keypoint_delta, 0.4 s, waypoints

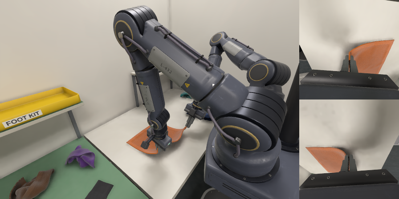R 185 496 687, -43 90 -9, 67 24 -71, 2. L 0 493 511, -4 96 29, -67 -24 70, 3. Base. Camera 563, -4 41 91, 100 9 0

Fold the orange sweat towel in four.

R511508488497500504503502497 L510509489504500497498498503 B500500500
